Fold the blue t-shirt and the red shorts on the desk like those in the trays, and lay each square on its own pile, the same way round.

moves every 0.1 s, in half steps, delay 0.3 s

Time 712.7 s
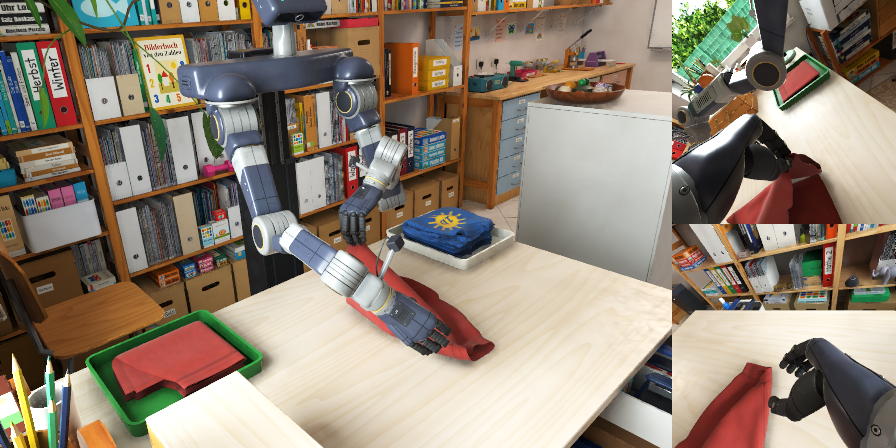C523 R542650471541565564567526430045t515517624i521577625m504577625r487577621l472580609e460617521 L505634544494600494572509569000t513459624i517444625m504445626r487452622l472449609e534633623

R458470502479482507500 L496500500
R458470502479482507500 L496500500
R457470500478482505500 L495500498
R457470500480482504500 L494500497
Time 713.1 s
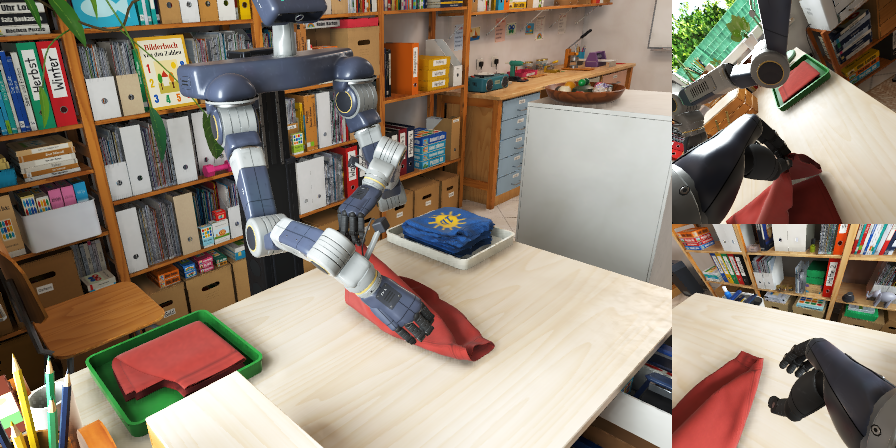C523 R531644469529578555574519435045t515517624i521577625m504577625r487577621l472580609e456619521 L504634544494600494572509569000t513459624i517444625m504445626r487452622l472449609e534633623

R454470502480482504500 L492500493
R452470503480480504500 L485500490498500501500
R450468504480480504500 L479504486
R447468503480480504500 L474506482497500504500
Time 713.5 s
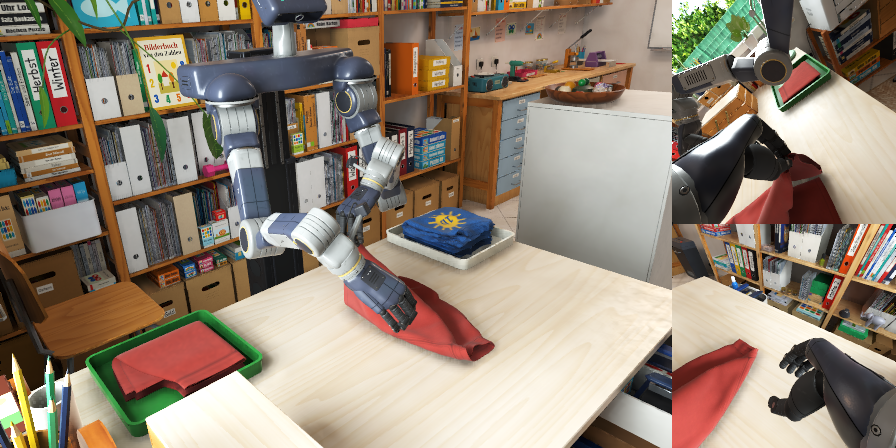C523 R522638469519587545581512443045t515517624i521577625m504577625r487577621l472580609e452619520 L503634543494600494572509569000t513459624i517444625m504445626r487452622l472449609e534633622

R448470505480480504500 L472506477
R451470506480482501500 L468508474495500503500
R455472506480482501500e475500495 L466510475495500503500
R459476508482482501500 L466512475497500504500
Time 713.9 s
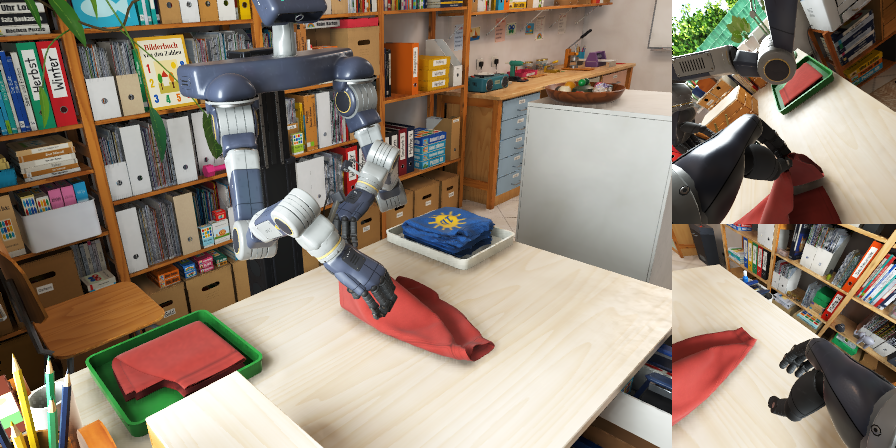C523 R510632468510594532589506454045t515517624i521577625m504577625r487577621l472580609e448620520 L499635539492599493572510569000t513459624i517444625m504445626r487452622l472449609e534632620

R464478510484484500500 L468514474497500504500
R470482512483486498500 L467520472
R473484510485486497500 L465528473496500502500
R475484509486486499500 L465536473496500502500
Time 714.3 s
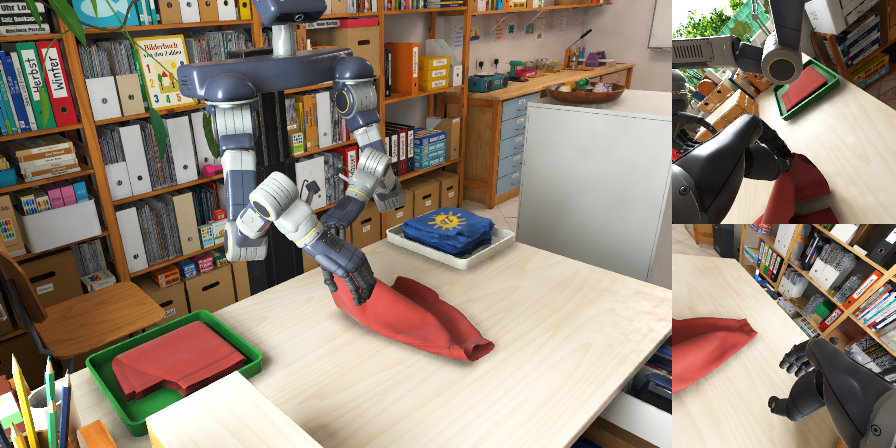C523 R500626468506598519594501466045t515517624i521577625m504577625r487577621l472580609e442621520 L491637532490599491572513568000t513459624i517444625m504445626r487452622l472449609e534631616

R478484510487488498500 L464542471
R481488510489490497500 L464544471496500502500
R484490509489492497500 L469542476
R490492510492492498500 L473536480
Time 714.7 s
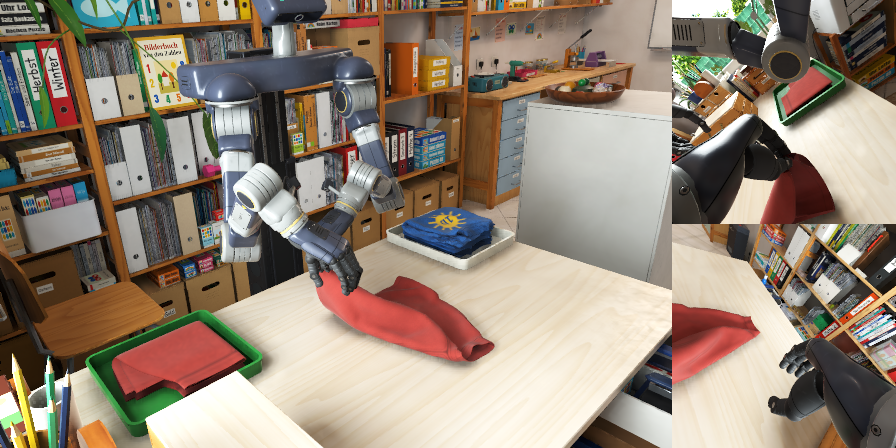C523 R494622469506600507597496476045t515517624i521577625m504577625r487577621l472580609e439622521 L484644526489599490572515568000t513459624i517444625m504445626r487452622l472449609e532631613

R493494508495494498500 L481526485498500501500
R495496507 L486518491
L492510498
L498502501498500501500
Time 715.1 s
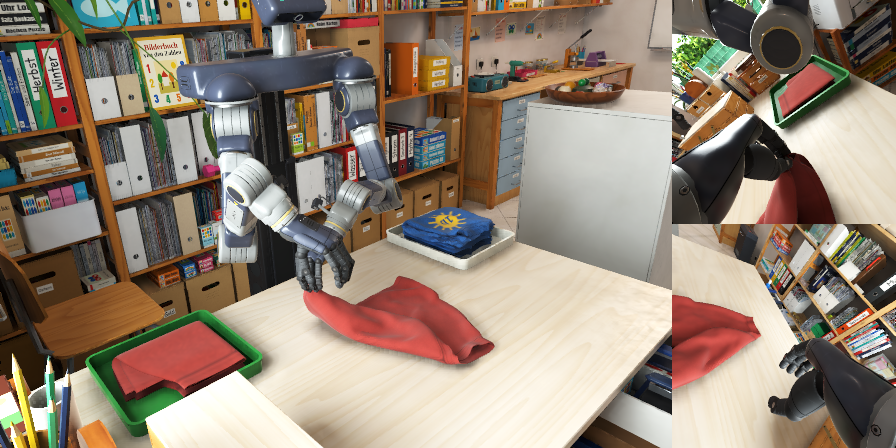C523 R491621470508600501598492483045t515517624i521577625m504577625r487577621l472580609e437623523 L478652520488599489572516568000t513459624i517444625m504445626r487452622l472449609e530630610

hold
hold
hold
hold
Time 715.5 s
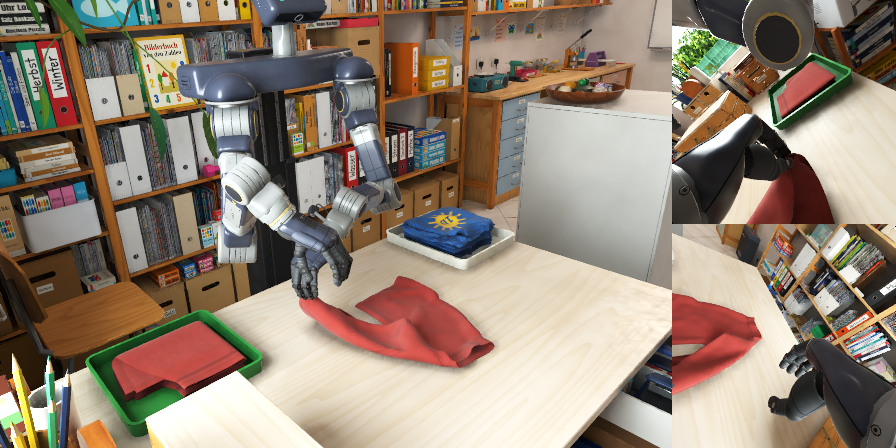C523 R490620471509600499598491485045t515517624i521577625m504577625r487577621l472580609e437624523 L475656518488599488572517568000t513459624i517444625m504445626r487452622l472449609e529630609

R501500502 L500498504
hold
hold
L499498503
hold
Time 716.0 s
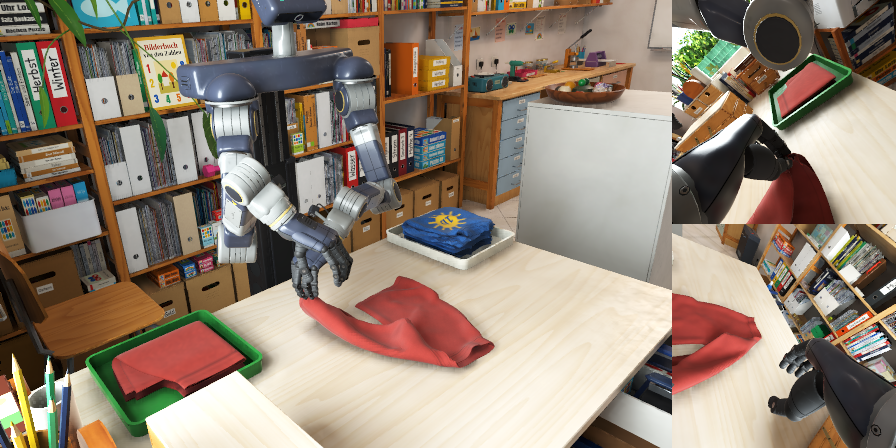C523 R490620471508600499598492484045t515517624i521577625m504577625r487577621l472580609e437624523 L475655518487598488571518568000t513459624i517444625m504445626r487452622l472449609e529630610

L498500501
L495504496
L489512488502500499500
L482520480504502498500
L478526476503502496500
L480528475502502495500
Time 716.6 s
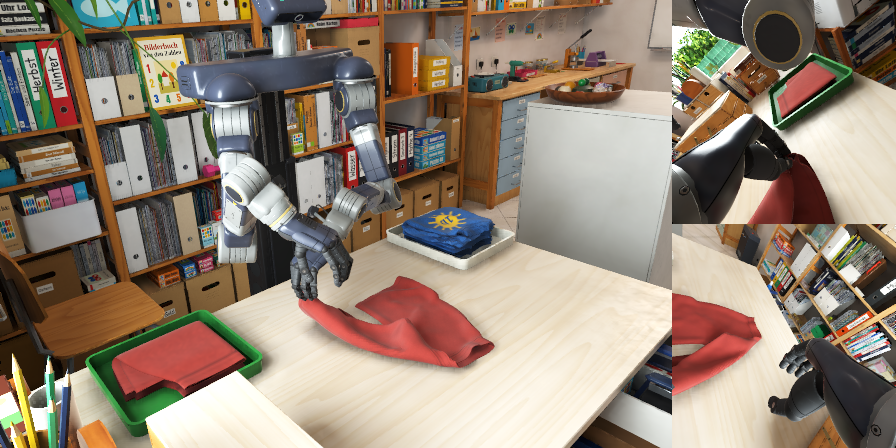C523 R490620471508600499598492485045t515517624i521577625m504577625r487577621l472580609e437624523 L474656517488599488571517568000t513459624i517444625m504445626r487452622l472449609e529630609

L481530476503502494500
L483532477506500494500
L486534478506500494500
L488536482505502493500
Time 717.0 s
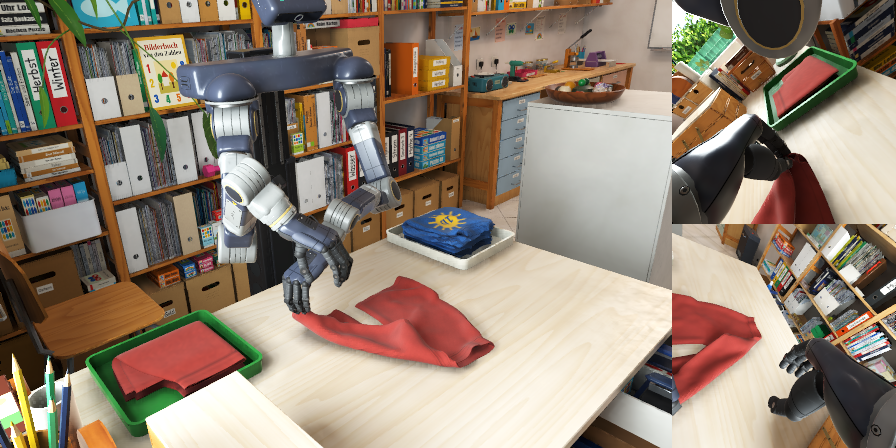C523 R490620471508600499598492485045t515517624i521577625m504577625r487577621l472580609e437624523 L470662511491599491573513567000t513459624i517444625m504445626r487452622l472449609e528626602

L489536483506502490500
L491530487507502492500
L494524489506502494500
L498514496
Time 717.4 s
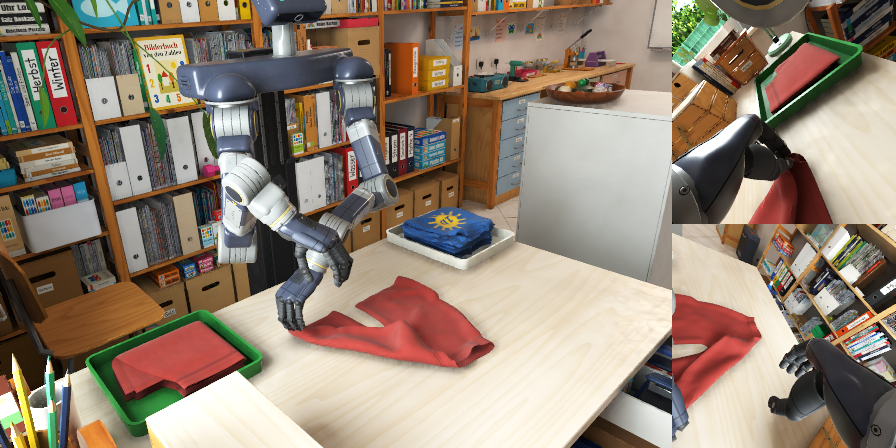C523 R490620471508600499598492485045t515517624i521577625m504577625r487577621l472580609e437624523 L467670506496600497574505567000t513459624i517444625m504445626r487452622l472449609e524622594

L499502503499500498500
hold
hold
hold
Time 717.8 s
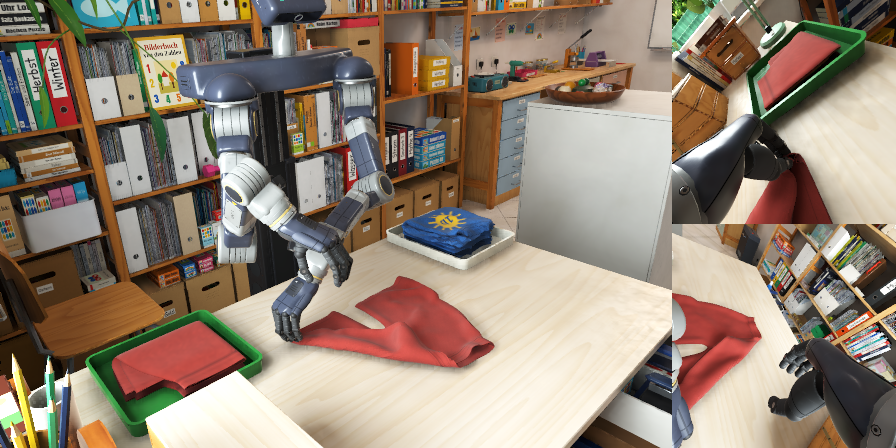C523 R490620471508600499598492485045t515517624i521577625m504577625r487577621l472580609e437624523 L466675504500600500575500566000t513459624i517444625m504445626r487452622l472449609e521618589

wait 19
Lt506472486i503516493m501508496r500498500l500499500
Lt504489494i503505497m501499498r500492501l499493501
Lt502509499i503491499m500489499r499480502l500484501
Lt500517501i500487500m500488500r500485500l501482500
L499498503t500520502i500487501m500487501r501492499
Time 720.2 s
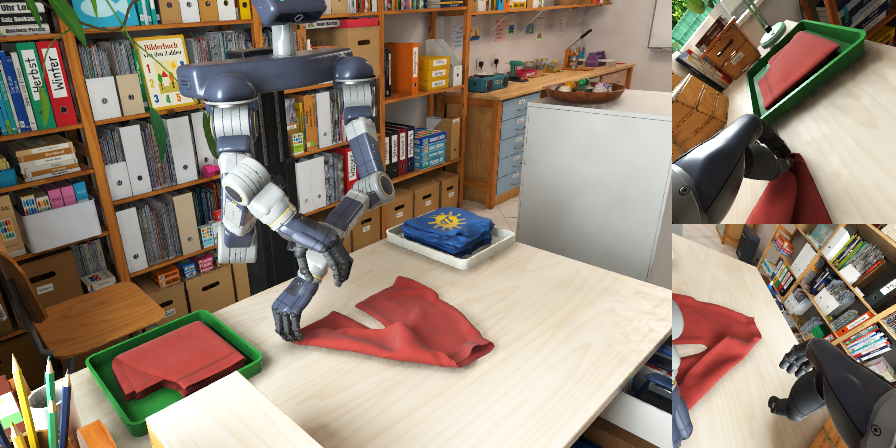C523 R490620471508600499598492485045t515517624i521577625m504577625r487577621l472580609e437624523 L466675504500600500575500566000t514459624i518444625m504445626r487451621l472449609e521619589

Lt500512501i500493501m500494501r501495499l501494499
Lt500503500i500499500m500498500
Ll500499500
hold
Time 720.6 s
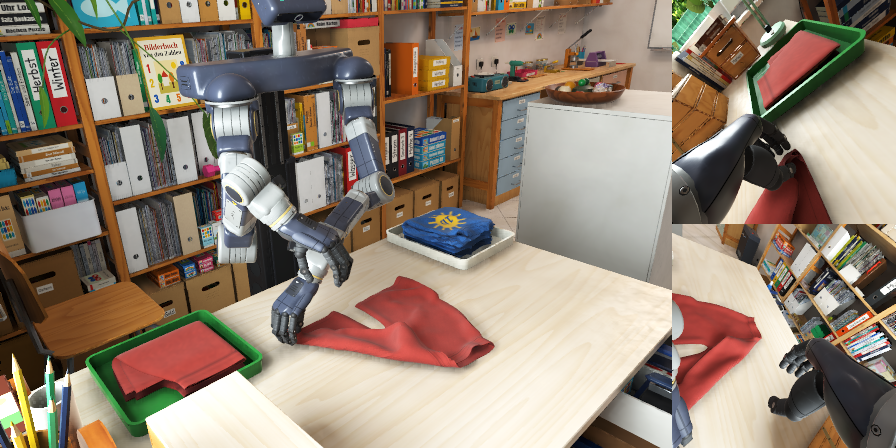C523 R490620471508600499598492485045t515517624i521577625m504577625r487577621l472580609e437624523 L466675504500600500575500566020t515469624i521434625m504434625r487435622l472432610e521619589

hold
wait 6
R498498501 L493498495t500502500i500498500m500499500r500498500l500498500
R497498499 L483496489
R491498496 L475494484m500499500
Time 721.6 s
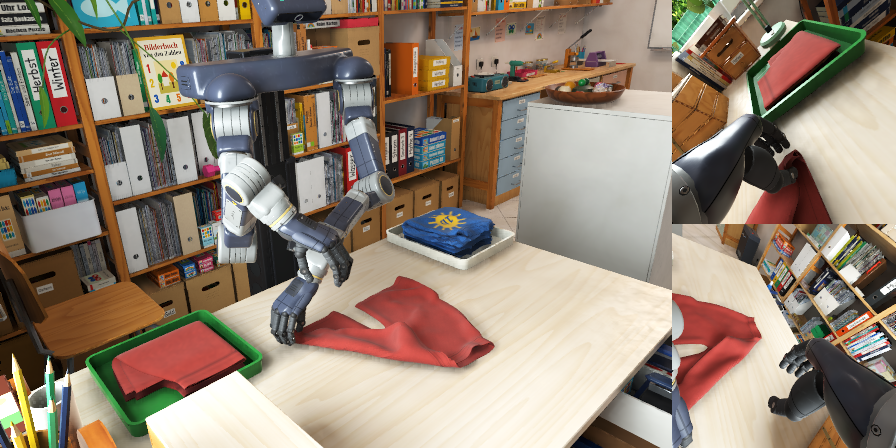C523 R490620471508600499598492485045t515517624i521577625m504577625r487577621l472580609e437624523 L466675504500600500575500566030t515476624i521431625m504430625r488430622l473428609e521619589

R486498494497498499500 L476492481
R476498488498496496500 L483474486500498500500
R464498483500496496500 L490452494500496500500
R459498488499496494500 L499442498498494501500
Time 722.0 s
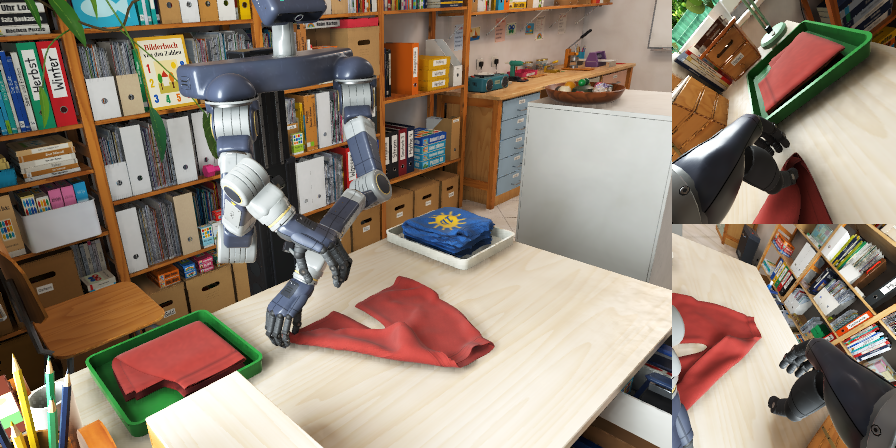C523 R489620470508600499598492484045t515517624i521577625m504577625r487577621l472580609e437623522 L463674501500600500575500566033t515477624i521429625m504429625r488429622l472427609e518616586

R460500497499494494500 L507444501498490501500
R461502503499492494500 L520452507497486504500e529504507
R463504506499494494500 L534458513494484506500e536516521
R464506513499494494500 L549464519490480507500e539528538
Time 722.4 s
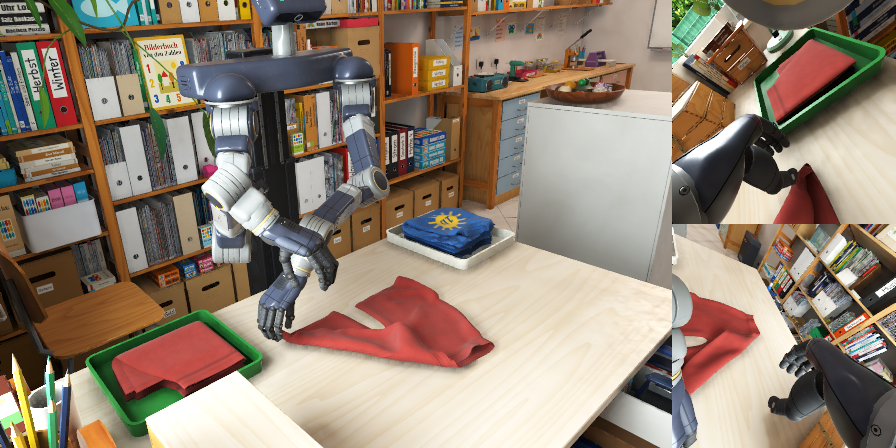C523 R482620467512599499599488488045t515517624i521577625m504577625r487577621l472580609e434623522 L461666498500600500573500568034t515478624i521429625m504429625r488428622l472426609e517613584

R464506517498494492500e475508516 L559466521488478511500
R464510522500494491500e467508518 L563472525486476512500
R465512523501494493500e465508519 L566476526485474510500
R466512525501494493500e468508521 L568482525484474509500
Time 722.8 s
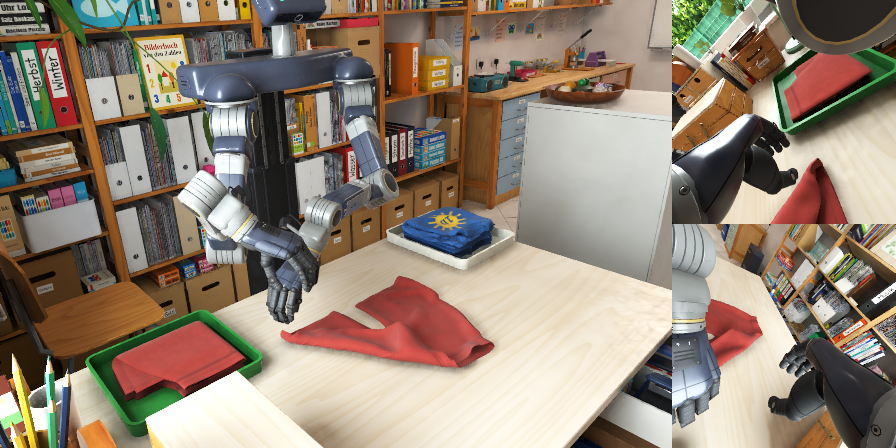C523 R474621467517599499598483493045t515517624i521577625m504577625r487577621l472580609e431624524 L467656500496600495564506577034t515478624i521429625m504429625r488428622l472426609e525617589

R469512526500494491500e471510522 L568488525486476508500
R472512529500494491500e475510525 L562492523487476505500
R476512531501494493500e476510527 L556498520487476505500
R479514532501496493500e478508530 L553500519487478505500
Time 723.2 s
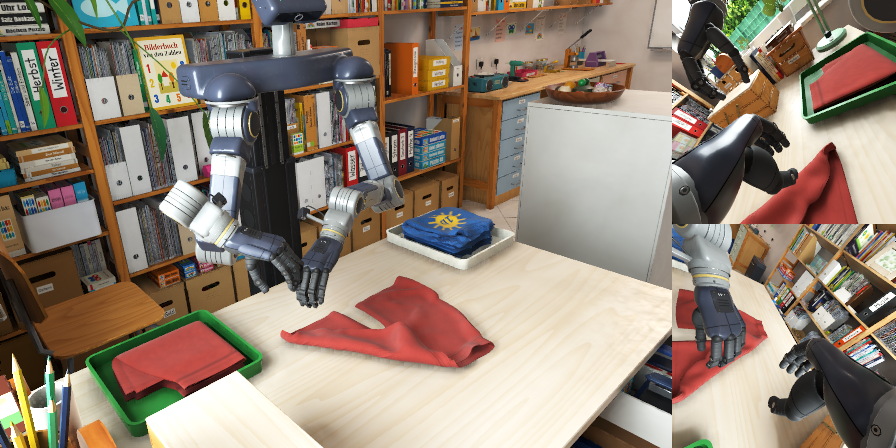C523 R466624472523597499597477497045t515517624i521577625m504577625r487577621l472580609e424627529 L482651504490598482547520586034t515478624i521429625m504429625r488428622l472426609e530627604

R479516534501496493500e480510531 L555502518488478504500
R481516537500494491500e484512534 L554502516488478502500
R485518540500494491500e488512536 L554502516488476502500
R489520542500494491500e491512539 L554502516488476502500
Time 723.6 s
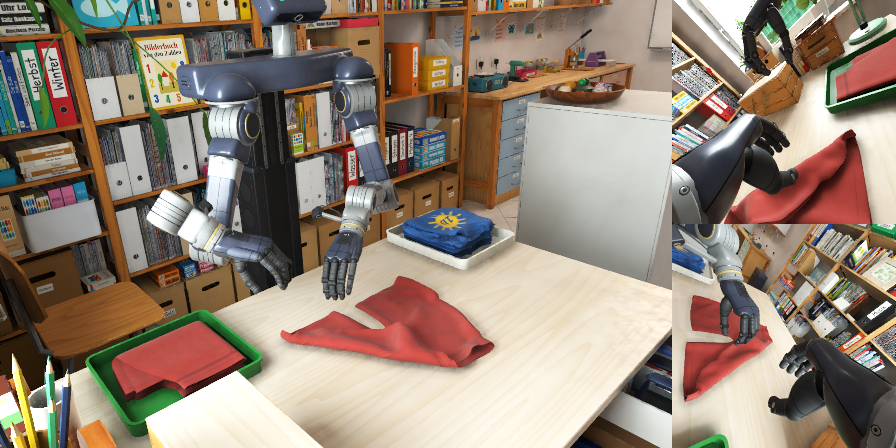C523 R461627478529596500596471501045t515517624i521577625m504577625r487577621l472580609e419629536 L494650508490595470530531590034t515478624i521429625m504429625r488428622l472426609e528633618

R490520544502494490500e497512540 L552502517488478502500
R491520546502496492500e502512542 L554504516487478500500
R492522549501496493500e512514544 L553506515488476499500
R495524550500494491500 L551506516488476499500
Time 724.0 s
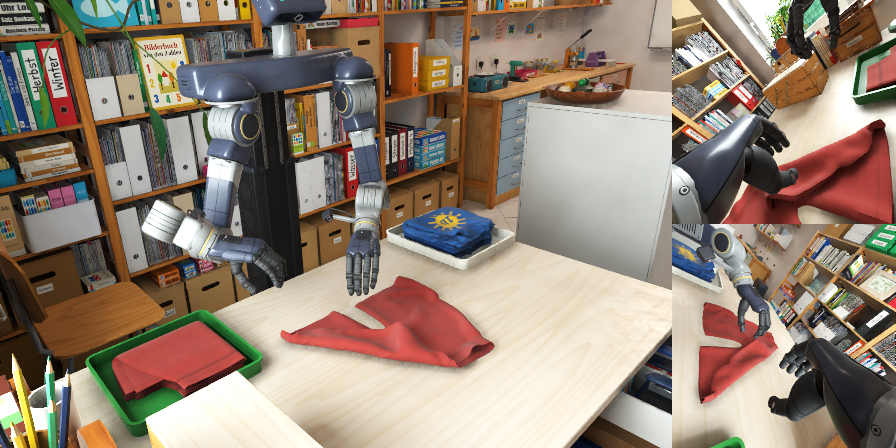C523 R458631486536593501593464505045t515517624i521577625m504577625r487577621l472580609e416632545 L507651511494592460513540591034t515478624i521429625m504429625r488428622l472426609e523637629

R497522549502494490500 L549506515488478499500
R497520545502496492500 L542506511490482498500
R498516538502498495500e514504531 L536506508493486499500
R499512528501498497500e500502525 L527504508495488498500
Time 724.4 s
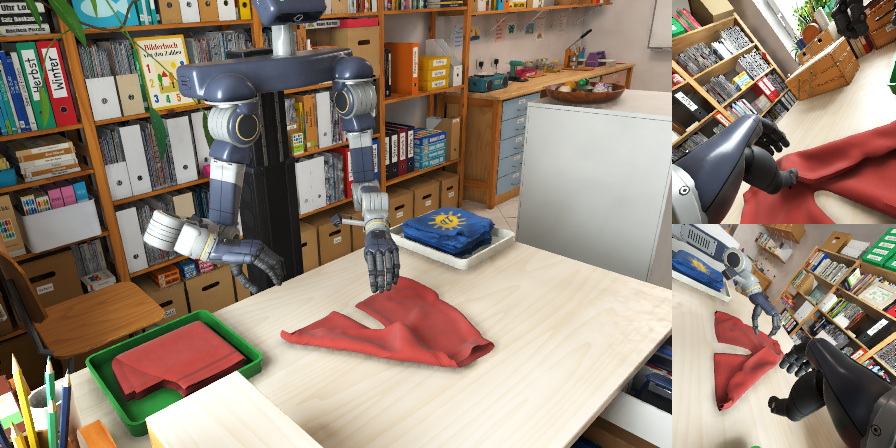C523 R457636496542591503590458508045t515517624i521577625m504577625r487577621l472580609e419636555 L518651513501587452497548587034t515478624i521429625m504429625r488428622l472426609e517638637

R500508521501498497500e495500516 L520504507496490500500
R500504513e497500506
hold
hold
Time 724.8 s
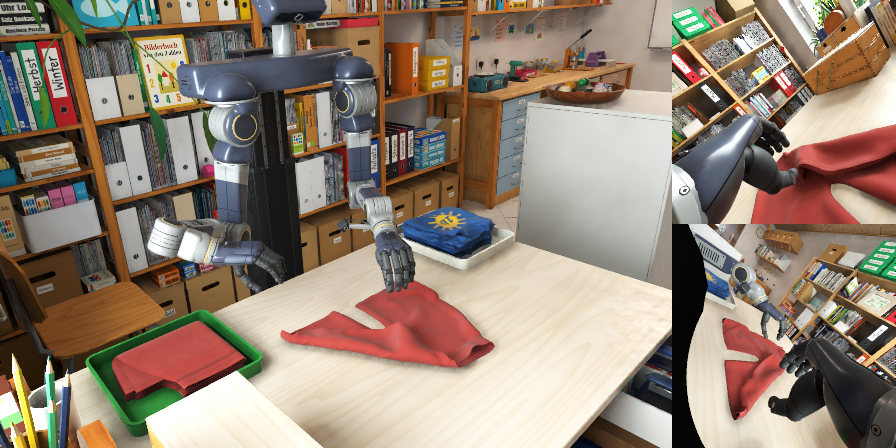C523 R456640503546589505588454509045t515517624i521577625m504577625r487577621l472580609e423637563 L527653515508584447488554584034t515478624i521429625m504429625r488428622l472426609e514638641

hold
R503500505 L503498505 B500499500
R507500510 L507498510 B500496500
R510500515 L512500514 B500493500
R510500515e506502511 L510500515 B501490500
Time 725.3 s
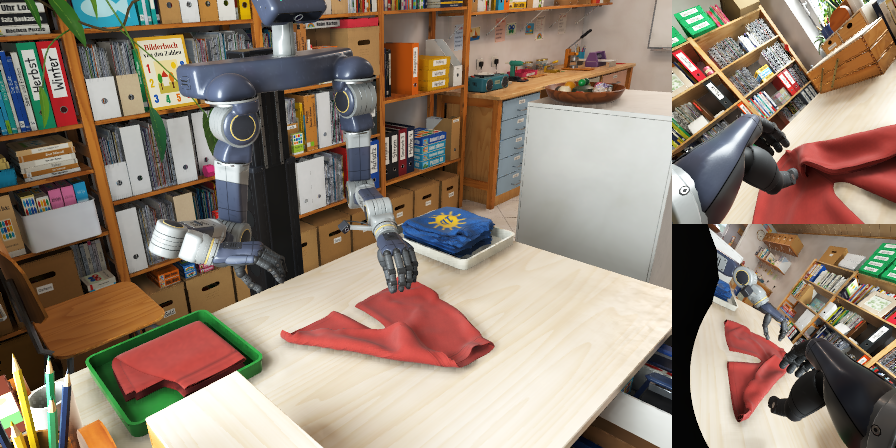C523 R456640505547588506588453510045t515517624i521577625m504577625r487577621l472580609e424637564 L528653515509584446486554583034t515478624i521429625m504429625r488428622l472426609e514638641

R510500515e503500510 L510500515 B501490500
R508498511e504500507 L511500512 B501492500
R506498508e502500504
R506498506
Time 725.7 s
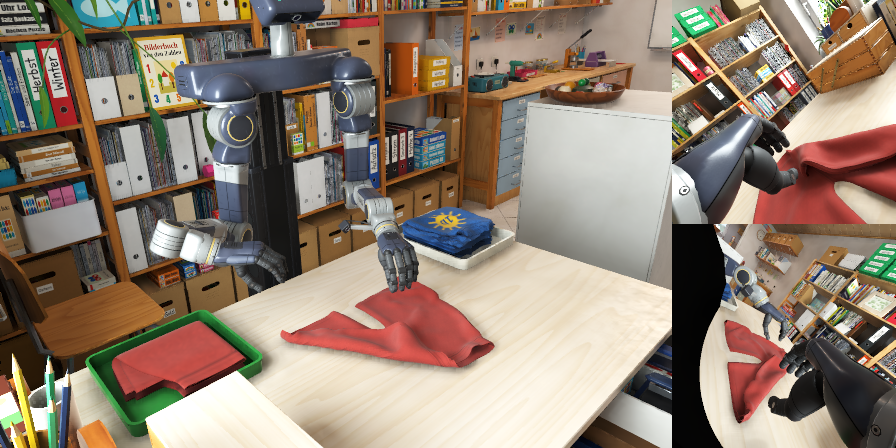C523 R457640505547588505588453510045t515517624i521577625m504577625r487577621l472580609e424638564 L528653515509584446486554583034t515478624i521429625m504429625r488428622l472426609e510638641

hold
hold
hold
hold
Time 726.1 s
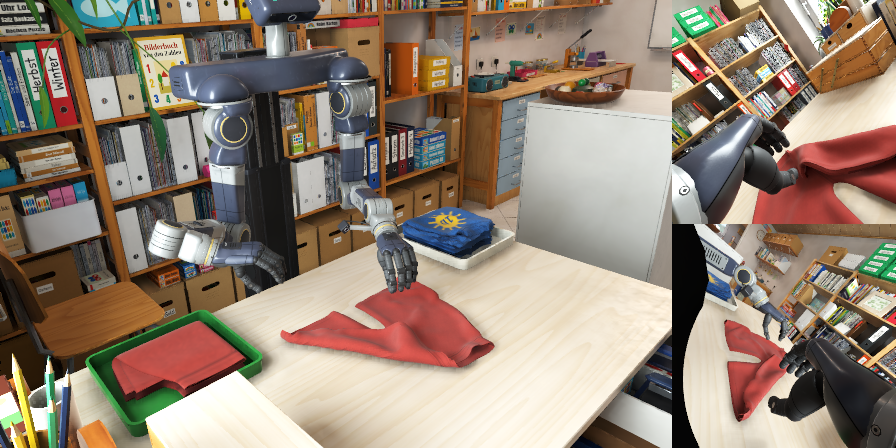C523 R456640505547588506588453509045t515517624i521577625m504577625r487577621l472580609e423638564 L528653515509584446486554583034t515478624i521429625m504429625r488428622l472426609e508638640

hold
hold
hold
L502500504
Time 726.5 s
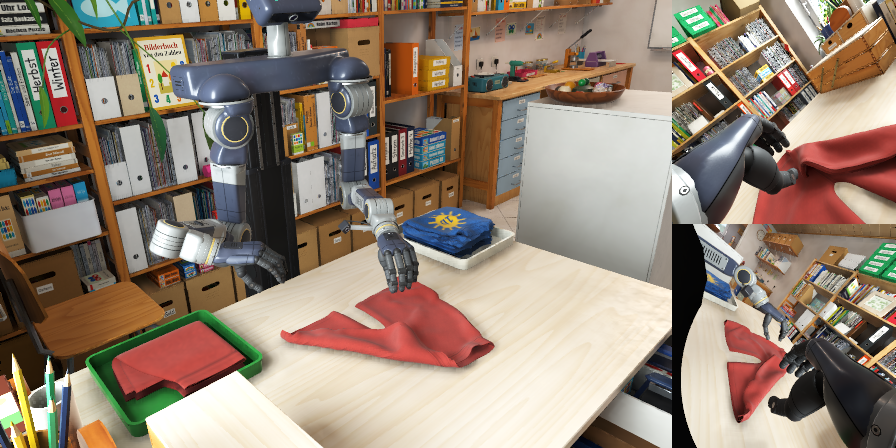C523 R457640505547588506588453509045t515517624i521577625m504577625r487577621l472580609e423638564 L528653515509584446486554583034t515478624i521429625m504429625r488428622l472426609e508638640

L504498507 B500498500
L506498511 B500496500
L506500511 B501493500
L509500513 B501492500
L513500516 B501490500
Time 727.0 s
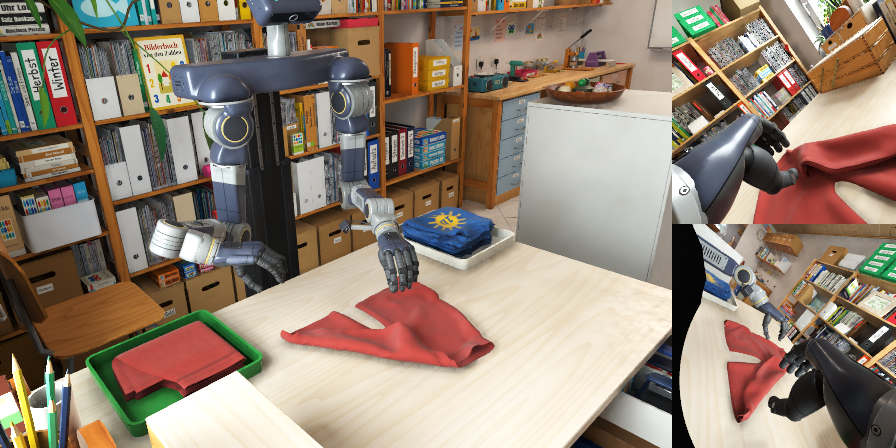C523 R457640505547588505588453509045t515517624i521577625m504577625r487577621l472580609e423638563 L528653515509584446486554583034t515478624i521429625m504429625r488428622l472426609e508638640

L514500517 B501489500
L515498519 B502488500
L516498521 B502487500
L519500524 B502486500
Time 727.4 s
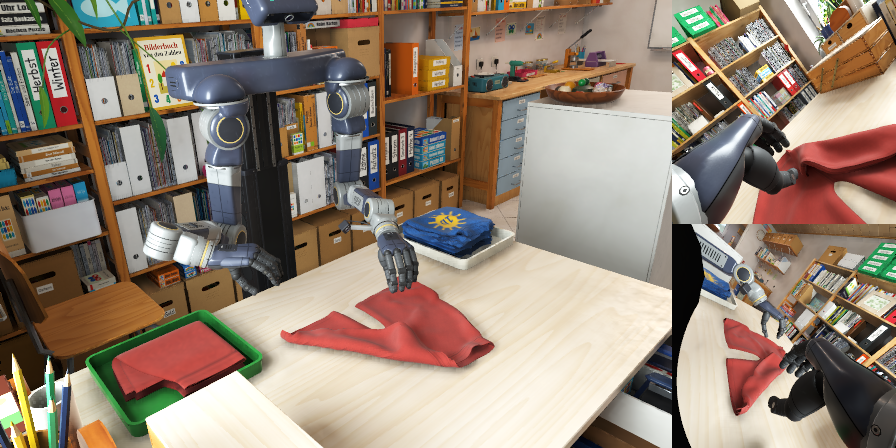C523 R454640502547588505588453510045t515517624i521577625m504577625r487577621l472580609e421638561 L528653515509584446486554583034t515478624i521429625m504429625r488428622l472426609e504638639

L519500524 B502485500
L518500525 B502484500
L520498525 B502484500
L520498525 B502484500
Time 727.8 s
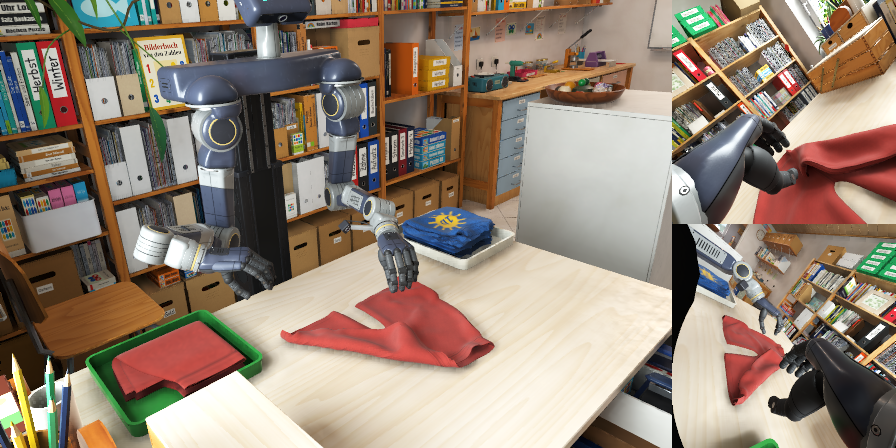C523 R450640497547588506588453510045t515517624i521577625m504577625r487577621l472580609e417638556 L528653515509584446486554583034t515478624i521429625m504429625r488428622l472426609e497638637

L519500526 B502484500
L519500524 B502485500
L519498524 B502486501
L518500525 B501486501
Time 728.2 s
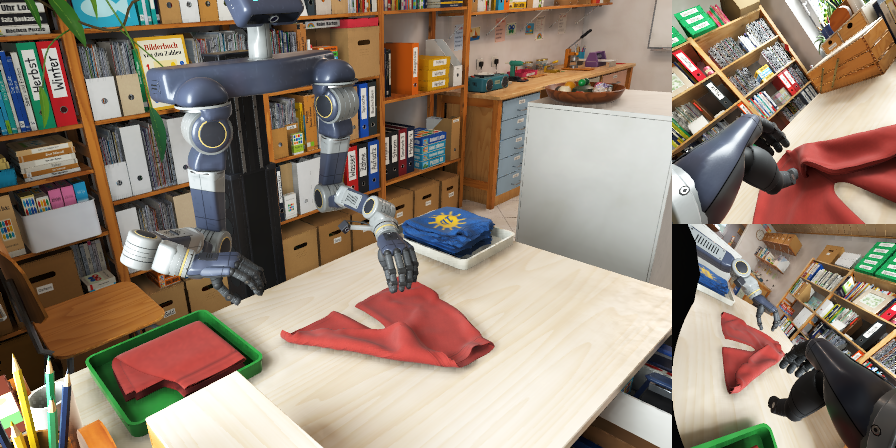C523 R446640492547588506588453510045t515517624i521577625m504577625r487577621l472580609e413638551 L528653515509584446486554583034t515478624i521429625m504429625r488428622l472426609e490637633

L516500521 B501487500
L514498517 B501488500
L511498517 B501490500
L510500515 B501492500
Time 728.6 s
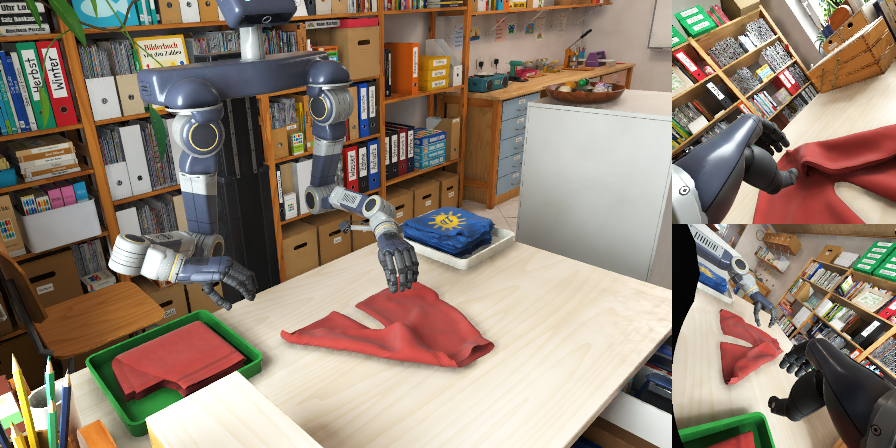C523 R442640487547588506588453510045t515517624i521577625m504577625r487577621l472580609e409638546 L528653515509584447485554583034t515478624i521429625m504429625r488428622l472426609e483637630

L509500513 B501493500
L508498511 B501495500
L504498507 B500497500
hold
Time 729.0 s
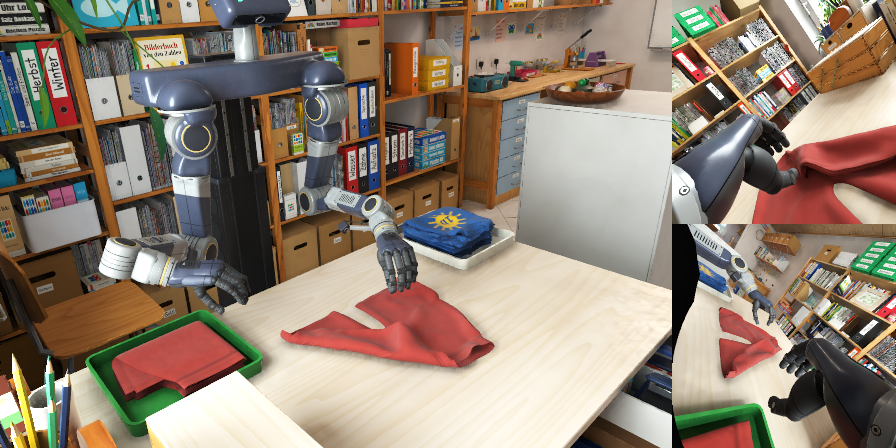C523 R439640484547588506588453510045t515517624i521577625m504577625r487577621l472580609e406638543 L528653515509584447486554583034t515478624i521429625m504429625r488428622l472426609e479636627

hold
hold
hold
hold
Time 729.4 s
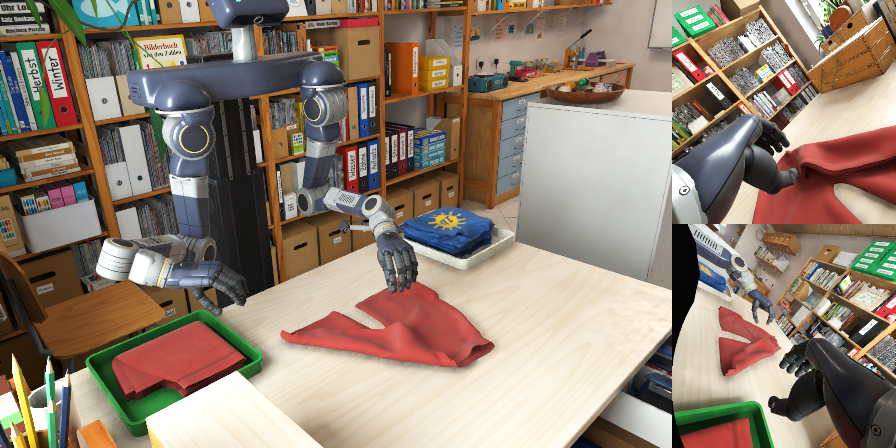C523 R438640483547588506588453510045t515517624i521577625m504577625r487577621l472580609e405638541 L528653515509584447486554583034t515478624i521429625m504429625r488428622l472426609e477636626

hold
L500504500497500499500t500504500i500496500m500496500r500496500l500496500
L501512497493500499500t500508500i500492500m500492500r500492500l500492500
L501520493487500498500
L501524488485502497500
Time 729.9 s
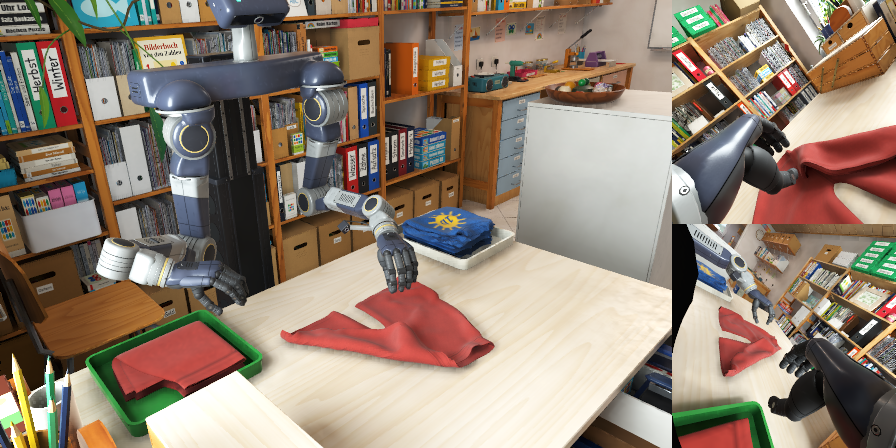C523 R438640483547588506588453510045t515517624i521577625m504577625r487577621l472580609e405638541 L528653515509584447486554583034t515478624i521429625m504429625r488428622l472426609e478636626

L502526487485500497500
L504526486486500496500
L503526485487500498500
L502524483490500498500
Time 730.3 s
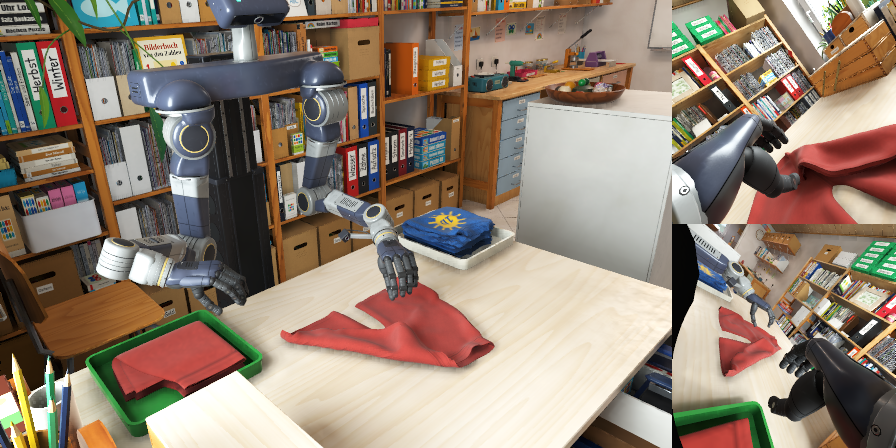C523 R438640483547588506588453510045t515517624i521577625m504577625r487577621l472580609e405638541 L528656513510580441487560579048t515485624i521421625m504422625r488421622l472419609e477636626

L501524481493500499500
L502524478495500498500
L504524478495500498500
L506520477
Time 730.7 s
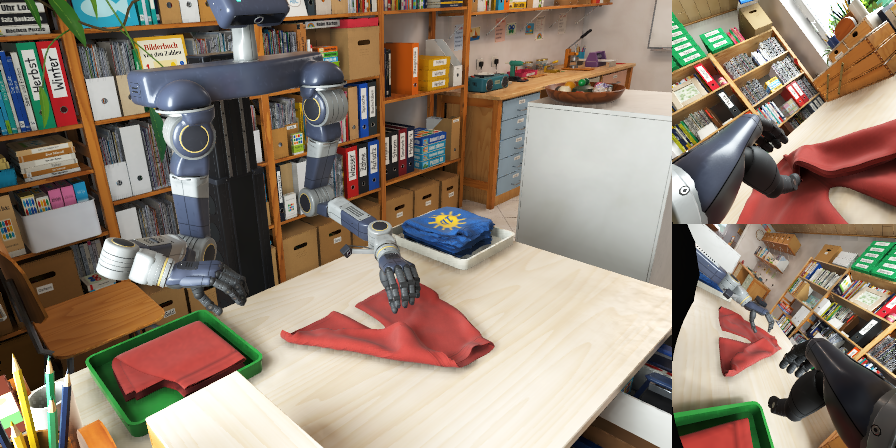C523 R438640483547588506588453510045t515517624i521577625m504577625r487577621l472580609e405638541 L529662509511574434488567573049t515485624i521421625m504421625r488421622l472419609e479637625

L505512475
L504504473
L503502471
L504500473
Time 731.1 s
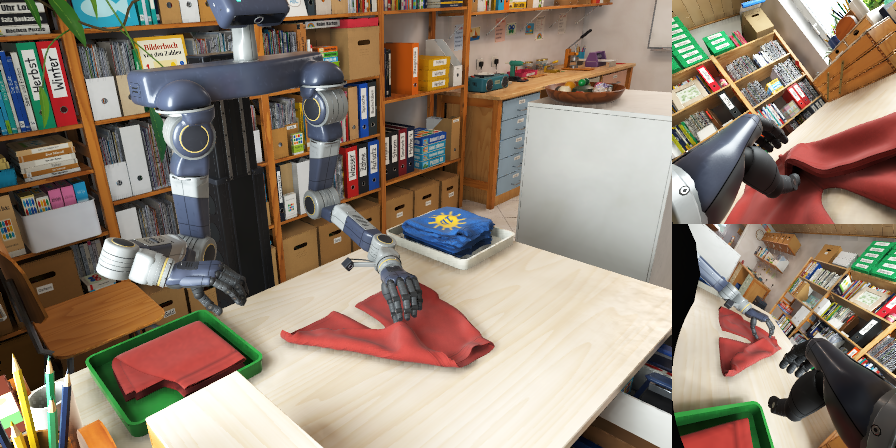C523 R438640483547588506588453510045t515517624i521577625m504577625r487577621l472580609e405638541 L530667504511571431488570570049t515485624i521421625m504421625r488421622l472419609e483638621

L505498479
L503500485
hold
hold
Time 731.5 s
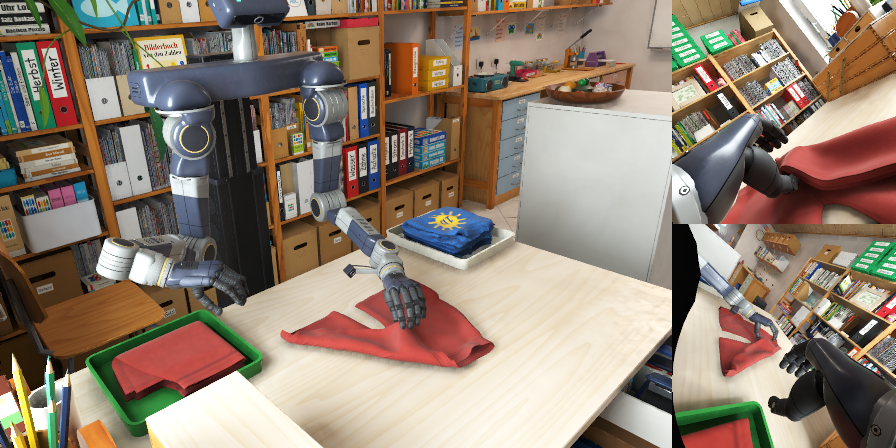C523 R438640483547588506588453510045t515517624i521577625m504577625r487577621l472580609e405638541 L531669497511571431488570570049t515485624i521421625m504421625r488421622l472419609e488638617

hold
Lt500494500i500505500m500505500r500505500l500504500
hold
Lt500494500i500505500m500505500r500505500l500504500
Lt500495500i500505500m500505500r500506500l500504500
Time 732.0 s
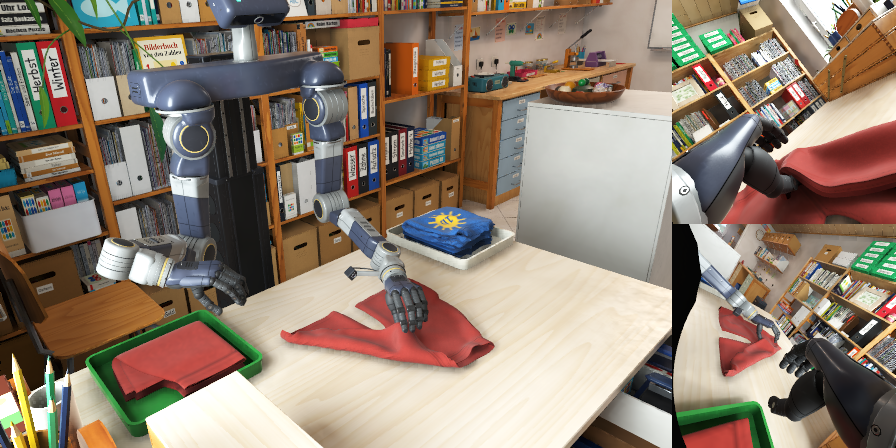C523 R438640483547588506588453510045t515517624i521577625m504577625r487577621l472580609e405638541 L531669494511571431488570570049t515485624i521421625m504421625r488421622l472419609e490638616

Lt500496500i500505500m500505500r500506500l500504500
Lt500496500i500505500m500505500r500506500l500504500
Lt500496500i500505500m500505500r500506500l500504500
Lt500495500i500505500m500505500r500506500l500505500
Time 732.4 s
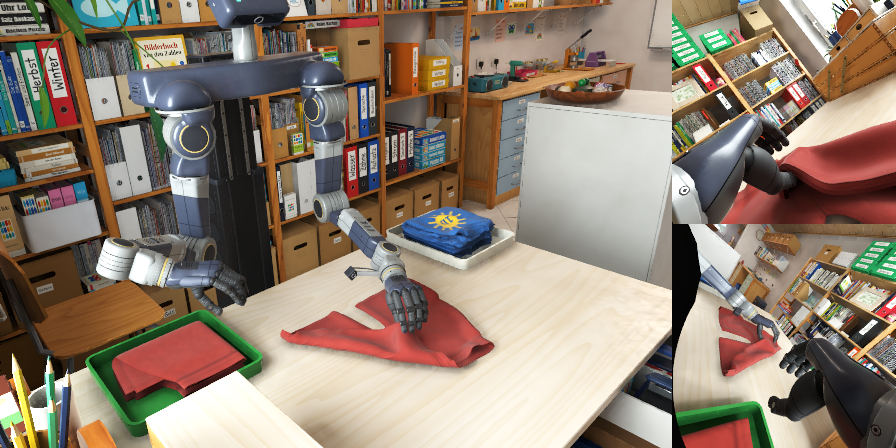C523 R438640483547588506588453510045t515517624i521577625m504577625r487577621l472580609e405638541 L531669495511571431488570570036t515478625i521427625m504427625r488427622l472424609e490638616

Lt500495500i500505500m500505500r500506500l500505500
Lt500495500i500505500m500505500r500506500l500505500
Lt500495500i500505500m500505500r500506500l500506500
Lt500495500i500505500m500506500r500506500l500506500
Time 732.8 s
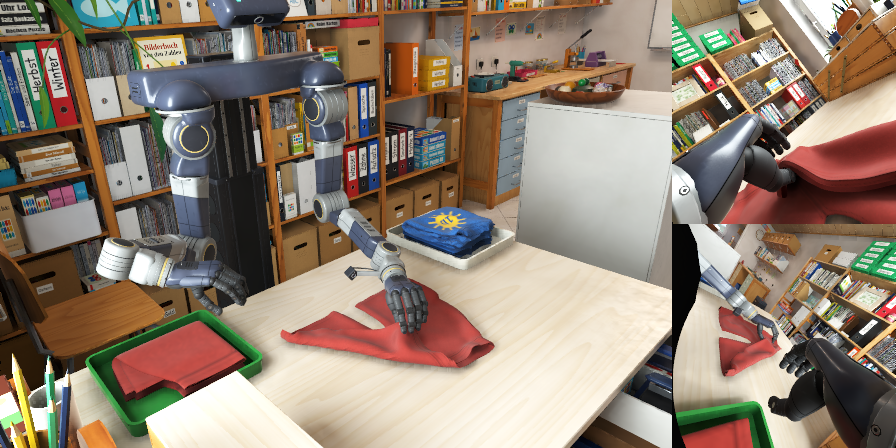C523 R438640483547588506588453510045t515517624i521577625m504577625r487577621l472580609e405638541 L531669495511571431488570570025t515474625i521434625m504434626r488435622l472429609e490638616

Lt500495500i500505500m500506500r500506500l500506500
Lt500495500i500505500m500506500r500506500l500506500
Lt500495500i500506500m500506500r500506499l501506500
Lt500494500i500506500m500506500r500506499l501506500
